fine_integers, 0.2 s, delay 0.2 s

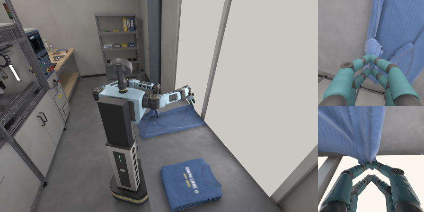R 624 -540 913, 23 -41 -88, 87 49 0, 0, tips 18 -6 131, 19 9 131, -19 6 132, -19 -4 132. L 363 -169 982, 8 7 -99, -73 -68 -11, 0, tips 19 2 131, 19 -7 133, -19 -7 132, -19 8 133. Base. Camera -829 -498 1810, 81 20 -56, 24 -97 1
62409,-54026,91281,13675,23317,-3396,0,1789,-626,13126,1857,886,13125,-1857,552,13188,-1857,-360,13230,36277,-16862,98156,-27925,12094,-634,0,1860,201,13135,1857,-684,13256,-1857,-734,13244,-1857,752,13250,0,0,0

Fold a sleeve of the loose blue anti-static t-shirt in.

61634,-54558,92548,13636,23216,-3392,0,1820,2231,11161,1857,-3157,9958,-1857,-3425,9800,-1857,3770,9575,36289,-17367,99372,-27971,11971,-607,0,1804,-2657,11068,1857,3473,9712,-1857,3515,9666,-1857,-3498,9677,-19,-7,-2
